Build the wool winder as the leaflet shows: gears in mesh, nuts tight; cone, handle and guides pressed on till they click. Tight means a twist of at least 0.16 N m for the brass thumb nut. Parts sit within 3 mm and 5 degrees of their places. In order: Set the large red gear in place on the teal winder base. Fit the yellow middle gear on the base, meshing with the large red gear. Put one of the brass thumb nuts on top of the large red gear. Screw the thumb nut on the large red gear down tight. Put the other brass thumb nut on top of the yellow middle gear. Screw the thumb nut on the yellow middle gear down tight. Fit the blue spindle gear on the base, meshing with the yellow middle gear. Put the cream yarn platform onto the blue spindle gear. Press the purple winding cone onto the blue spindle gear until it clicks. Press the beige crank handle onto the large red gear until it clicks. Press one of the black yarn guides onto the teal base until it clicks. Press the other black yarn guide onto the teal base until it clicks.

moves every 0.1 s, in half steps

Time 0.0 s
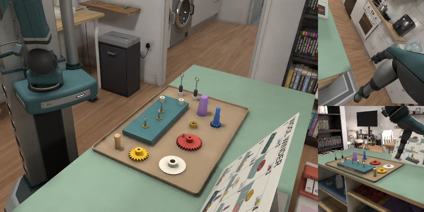C531 R403605395501600500506500400096t515488623i521606624m504606625e394536506

R516504499
R516496499
R518484498e497478531
R516468499501502502500e497460531
R516454499e497450531
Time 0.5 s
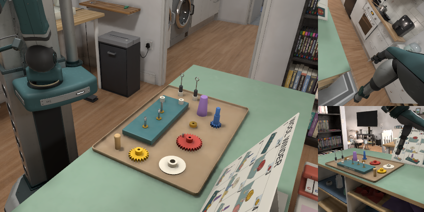C531 R403600395502600501505500400096t515488623i521606624m504606625e394532506

R516448499e497452534
R519454499499500503500e497452534
R519458499e498452533
R518460498e498452533
R518460498e498452533
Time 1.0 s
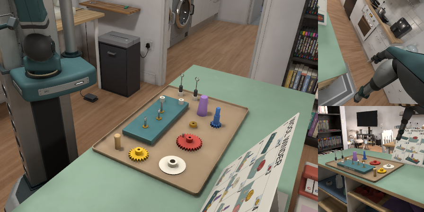C531 R403588395501600500506500400096t515488623i521606624m504606625e394521506

R519466499e497452531
R519476499e497454531
hold
hold
hold
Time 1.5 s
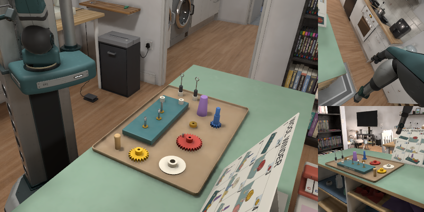C531 R403584395501600500506500400096t515488623i521606624m504606625e395514506

hold
hold
R541502506500496500500t500501500i500499500m500499500
R565504516500492500500
R588508529500484500500
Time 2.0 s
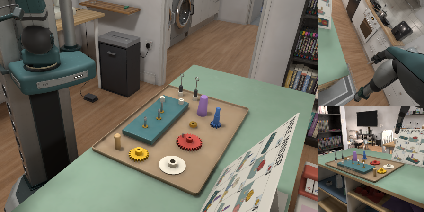C531 R409584397502600500510500401096t515489623i521604624m504606625e395513507

R603514536501480502500
R612522539500478500500
R619528542500476500500
R620532544500474500500
R618536545500474500500
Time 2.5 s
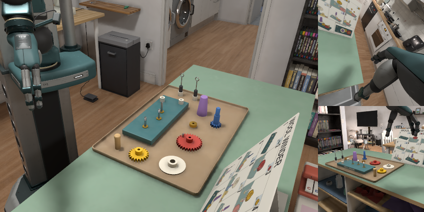C531 R434589407501600500531500405096t515489623i521605624m504606625e397513510

R615542544500476500500
R614544543500476500500
R611546545500476500500
R611548545500476500500
R608550545500476500500
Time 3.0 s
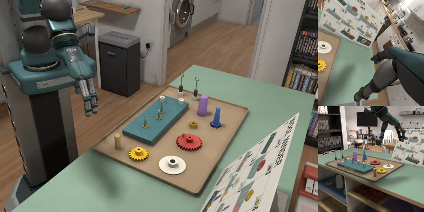C531 R459600418501600500551500414096t515489623i521605624m504606625e401514506

R606554541502478499500
R603554541502478499500
R602556542500478500500
R599556541499478498500
R599556541499478498500
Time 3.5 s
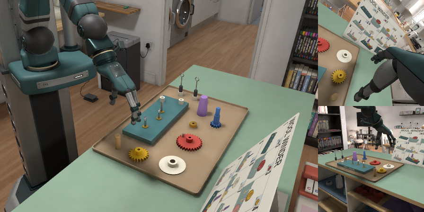C531 R483614428500600500567500426096t515489623i521605624m504606625e412517499

R596556538501480497500
R595558536502480499500
R595558536502480499500
R594558538501482497500
R593560536501482497500
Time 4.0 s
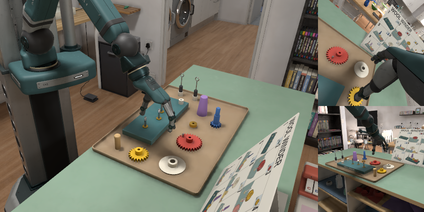C531 R507628439500600500578500438096t515489623i521605624m504606625e427524493

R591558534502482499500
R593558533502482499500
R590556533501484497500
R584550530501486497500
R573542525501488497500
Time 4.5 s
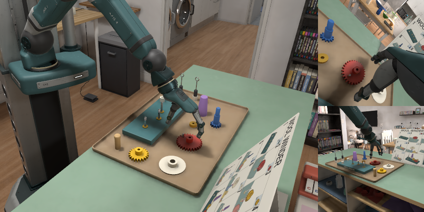C531 R529641448500600500586500449096t515489623i521605624m504606625e444536491

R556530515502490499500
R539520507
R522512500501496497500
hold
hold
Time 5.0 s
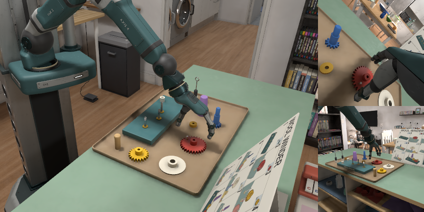C531 R537644452500600500588500453096t515489623i521605624m504606625e450541491

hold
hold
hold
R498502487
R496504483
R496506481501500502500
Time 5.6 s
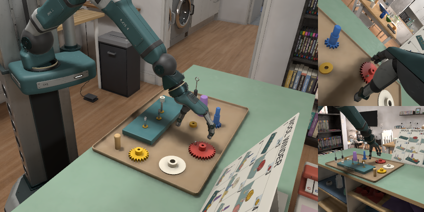C531 R537644451501600500588499453096t515489623i521605624m504606625e450541491

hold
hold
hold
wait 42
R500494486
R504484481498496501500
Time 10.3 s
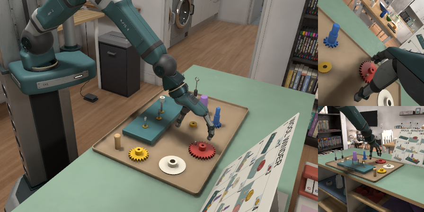C531 R537644450500600500588500452096t515489623i521605624m504606625e450541490

R509486474491488501500
R516496470483478504500
R517504469480472506500
R516506470478470508500
R514508471478470508500
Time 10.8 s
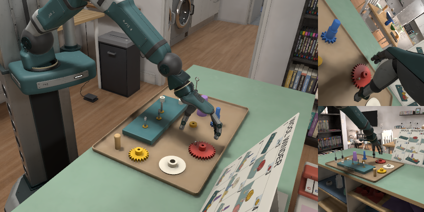C531 R540642445497599486595499469096t515489623i521605624m504606625e452543489

R515510468480472506500
R516512467488482503500
R513512469494492502500
R507510478
R501504484
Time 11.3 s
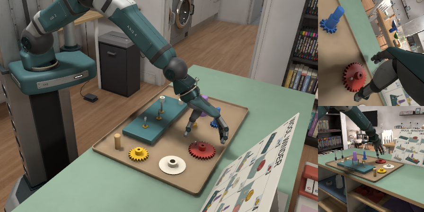C531 R544644440495597475598500482096t515489623i521605624m504606625e454548487

hold
hold
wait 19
Rt500501501i500499501m500499500
Rt500516501i500484501m500488500
Ri500485501
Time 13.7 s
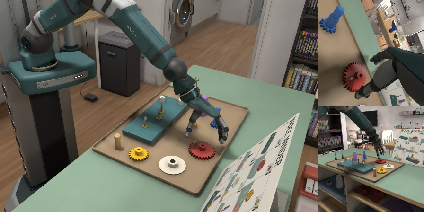C531 R544644440496597475598500482083t515498625i521594626m504598625e454548487

Rt500513500i500489500m500488500
Rt500511500i500490500m500488500
Rt500514500i500489500m500488500
Rt500514500i500489500m500488500
Rt500511500i500489500m500488500
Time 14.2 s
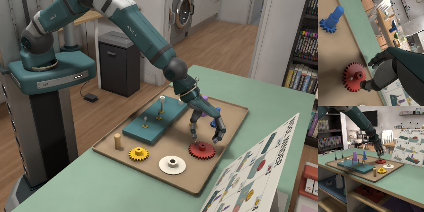C531 R544644440496597475598500482046t515518624i521578626m504580625e454548487

Rt500502500i500495500m500490500
Rt500502500i500495500m500495500
Ri500496499m500499499
Rt501510498i500491498m500498499
Rt500503500i500497500m500498500
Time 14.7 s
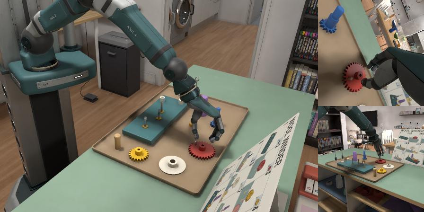C531 R544644440496597475598500482033t515523624i521569625m504573625e454548487

R499510488t500508499i500496500m500496500
R498520489t499496501i500505501m500500501
R498532489502500499500
R498540489
R499540488t500498500
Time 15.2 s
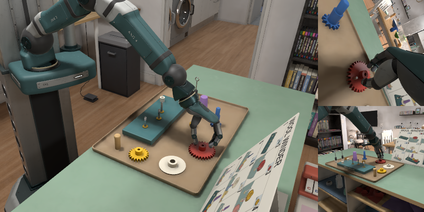C531 R544650440496597475598500482034t515523625i521571625m504571626e456550486

R500532490
R500518490
hold
hold
Rt500505500i500495500m500494500
hold
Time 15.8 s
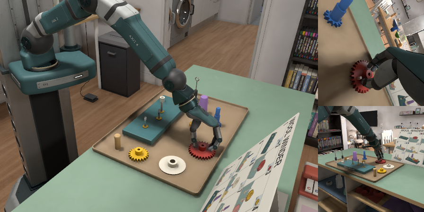C531 R544653440496597475598499482032t515523624i521571626m504570626e457552486

Rt500505500i500494500m500494500
Rt500504500i500494500m500494500
Rt500499500i500494500m500494500
Rt500499500i500494500m500494500
Ri500494500m500494500
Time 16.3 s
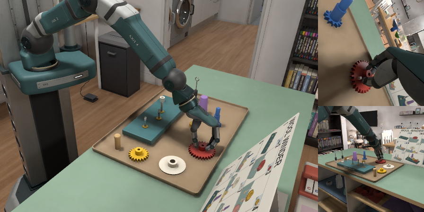C531 R544653440496597475598499482021t515526625i521563626m504560626e457552486

Ri500493500m500499500
Ri500493499m500500499
Rt500503500i500495499m500497499
Rt501510498i500494497m500494498
Rt502517496i500490496m500493498
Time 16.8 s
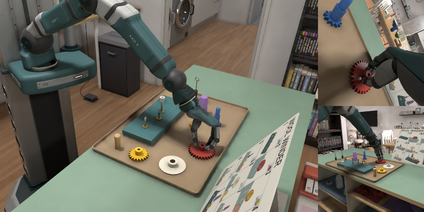C531 R544653440496597475598499482018t515526625i521559626m504559626e457552486

R495502489t502521494i499487495m500492497
R493488490
R488472494t501517495i499488496
R467454505t501514496i500490497m501494497
R444444517
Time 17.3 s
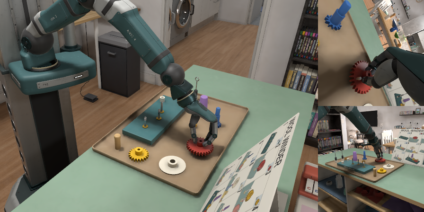C531 R541648442496597475598500482015t515527625i521558626m503557626e454547487

R422444527t501517495i499489496m501493497
R411450532t501519495i499489496
R404458537t501521494i499488495m501492497
R400464537
R398472539
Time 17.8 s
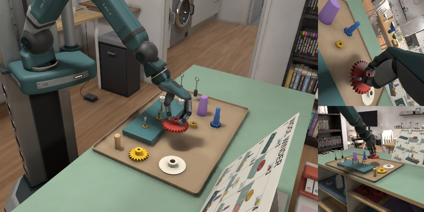C531 R519635453497597474598499482015t515527625i521557626m504557626e436528497

R400478537502500503500t502520494m500492496
R409488531
R422496524
R441504514
R462510504503500501500
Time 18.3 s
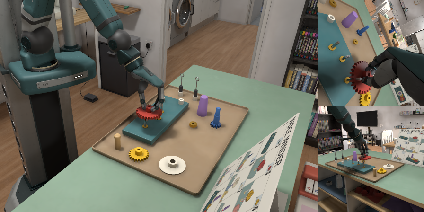C531 R499631464496597475598500482015t515527625i521557625m504557626e421518505

R479508495
hold
hold
hold
hold
hold
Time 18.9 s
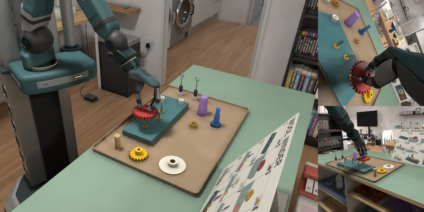C531 R497632465495597475598500481015t515527625i521557625m504557626e420518505

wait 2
R497508488502500499500
R497514488501500497500
R497518488
R498518487501500497500
R497518488
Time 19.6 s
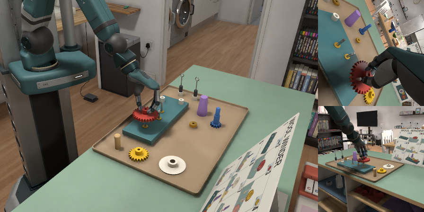C531 R497635465496597475598499481015t515527625i521557625m504557626e422519504

R497516488
R497514488
R497512488
hold
hold
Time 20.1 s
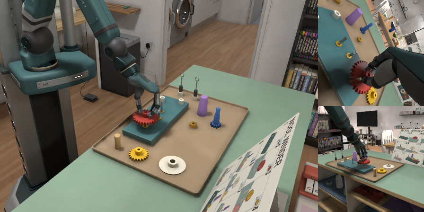C531 R497638465496597475598498481015t515527625i521557625m504557626e424520503

hold
R497510488
R497518488
R497526488
R498530489
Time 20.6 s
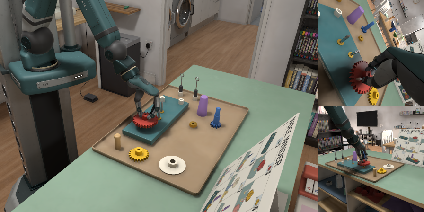C531 R497641465497597475598498481015t515527625i521557625m504557626e426521502

R498532489
R497528488
R497520488t501518495i499491497
R497514488t501515496i499493498m501493497
hold
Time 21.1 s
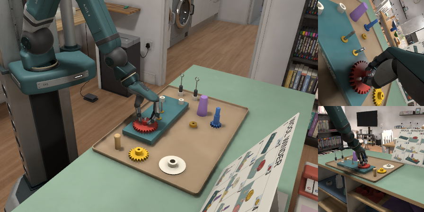C531 R497646465497597475598498481015t515527625i521558626m504557626e430523500

hold
Rt500512497i500494498m500494497
Rt500504499i500498499m500498499
Rt500499500i500501500m500501500
Rt500497500i500503500m500503500
Rt500495500i500505500m500505500
Rt500490500i500515500m500512499
Rt500495500i500516499m500512499
Rt500501500i500515499m500508500
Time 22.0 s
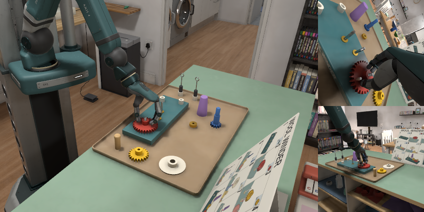C531 R497646465497597475598498481037t515518625i521571625m504569625e430523500

Ri500507499m500503500
Ri500498500
Ri500495501
Ri500495501
hold
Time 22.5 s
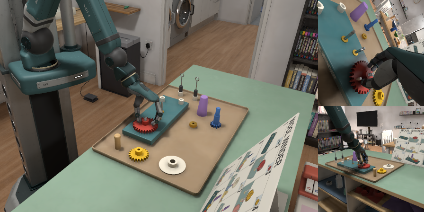C531 R497646465497597475598498481036t515521625i521573626m504572625e430523500

Ri500498500
hold
R497502488
R497492485
R495480479503502501500
R493474458506512498500i500501500
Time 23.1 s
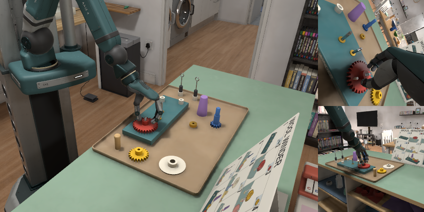C531 R496643464496597476598499479035t515521625i521571626m504572625e428522501

R490476439509522496500
R490484429514528495500
R488492430515532494500
R488498433515532494500
R487500436514532493500
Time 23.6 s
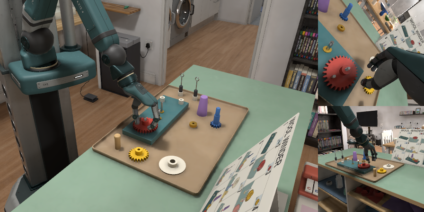C531 R495640450496599489589499454035t515522625i521572626m504572625e426522497

R487502436514532493500
R488506433514534493500
R487514429513530494500
R487520429509524496500
R488522443503516498500
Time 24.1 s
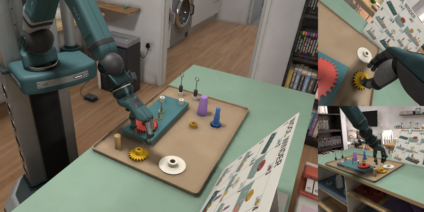C531 R493642435499600500574500432035t515522625i521572626m504572625e428526489

R490522461502508499500
R494514477
hold
hold
hold
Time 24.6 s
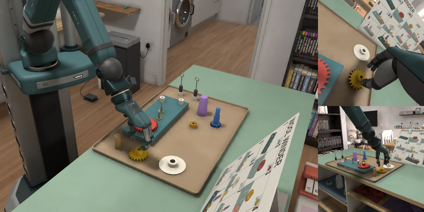C531 R492644432500600500572500431035t515522625i521572626m504572625e429528486

hold
hold
R499504496
R502504499
hold
R501502497
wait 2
R499512496
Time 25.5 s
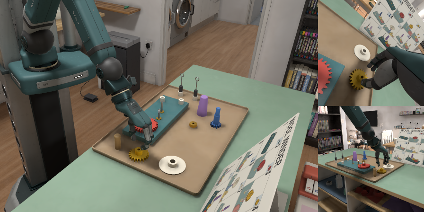C531 R492644433500600500572500431035t515522625i521572626m504572625e429528486

R499524496
R498536494499500498500
R498542494
R498536494
R499526496
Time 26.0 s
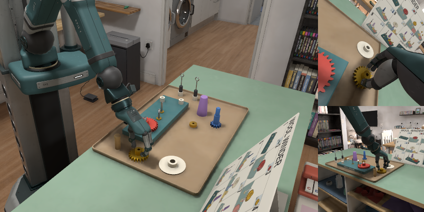C531 R492652433500600499572499431035t515522625i521572626m504572625e432531483

R499514496
hold
hold
hold
Rt500506500i500494500m500495500
hold
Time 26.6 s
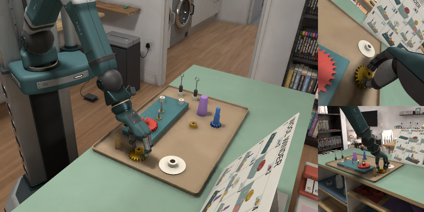C531 R492653433501600499572499431030t515524625i521569626m504569625e433532483

Rt500506500i500494500m500495500
Rt500505500i500494500m500495500
Rt500505500i500494500m500495500
Rt500505500i500494500m500495500
Rt500500499i500499500m500495500
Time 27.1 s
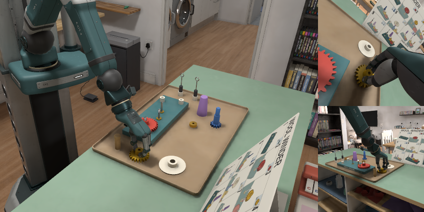C531 R492653433501600499572499431018t515529625i521563626m504562626e433532483

Rt500500499i500499499m500495500
Rt500507498i500494498m500499499
Rt501514497i500491498m500499499
Rt501516496i500491497m500499498
Ri499491497m500497498
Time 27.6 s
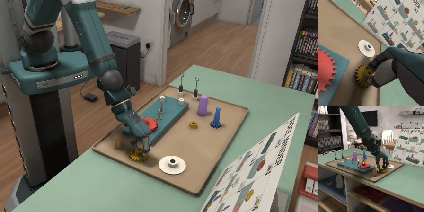C531 R492653433501600499572499431016t515530624i522562626m504562625e433532483

R499496496i499490497
R499482496
R504462509500496500500t502514496m500496499
R512444528500492500500
R521438551501488502500t503515496i499489497
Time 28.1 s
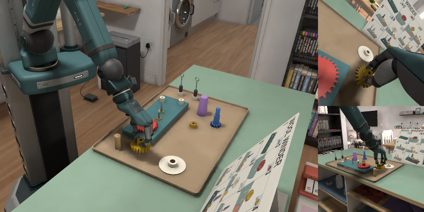C531 R493644437501600499575499433016t514531624i522562626m504561625e430528487

R526440570503484501500
R531448581503482501500t503516495i499488496m500496498
R534456588503480501500t502518495i499487495m500495498
R536466592502478499500
R536476594502476499500
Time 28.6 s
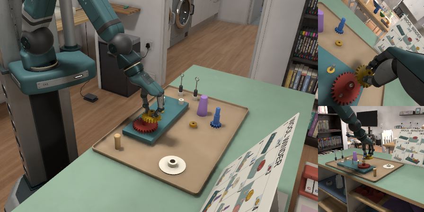C531 R502632460501600500585499447015t515531625i521561626m504561625e424520501

R534486588503476501500
R532498578503478501500
R524510556503484501500
R515516536502488499500
R509516516
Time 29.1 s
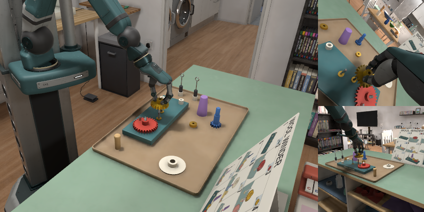C531 R508632477500600500592500460015t515531625i521562626m504561625e425519507

R503510501
hold
hold
hold
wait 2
R496502483
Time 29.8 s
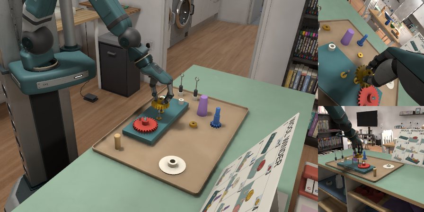C531 R509632479500600500592500460015t515531625i521562626m504561625e426520507

R496502481
hold
hold
hold
R494508485504502499500
R493514486506506498500
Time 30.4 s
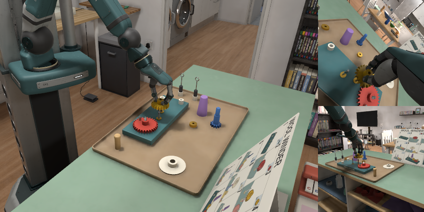C531 R508633478501600501591500459015t515531625i521562626m504561625e426520507

R493518486506506498500
R494518485503504498500
R494518485
R495516486
R495514486
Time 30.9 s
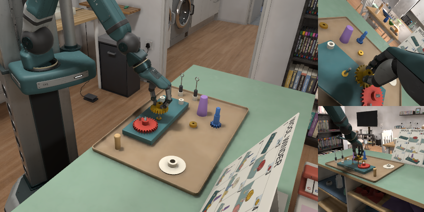C531 R508637478502600503590500456015t515531625i521562626m504561625e428521506

R497512485
hold
hold
hold
R497512485
R497520485503500501500
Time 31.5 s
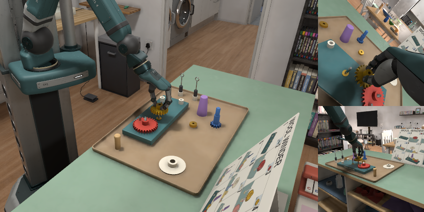C531 R508638478502600503590499456015t515531625i521562626m504561625e429522505

R497522485504502499500
R497518485503504498500
R495516486503504498500
R497516485503504498500
R497518485
